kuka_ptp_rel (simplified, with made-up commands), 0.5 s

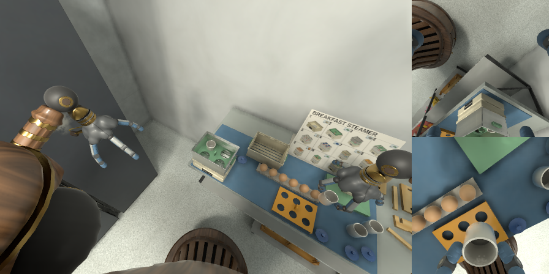R joints 92 90 -111 131 71 -74 -132, 444 -478 1011, 5 -6 -100, -99 11 -6, 169, tips 0 -141 158, 140 0 160, 1 47 179, -48 -2 179. L joints -75 -61 97 129 84 -103 -93, 419 477 1095, 9 -26 -96, 44 88 -20, 195, tips 0 110 179, 110 0 179, 0 -110 179, -110 0 179. Torso joints 451. Base. Camera 106 16 1689, 60 14 -79, 22 -98 0

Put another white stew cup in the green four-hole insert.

R: PTP_REL {A1 -15.28, A2 -0.61, A3 6.96, A4 3.66, A5 3.38, A6 -7.77, A7 18.76}
R: GRIP(153.8)
L: PTP_REL {A1 0.10, A2 0.01, A3 0.00, A4 0.08, A5 0.02, A6 -0.01, A7 -0.03}
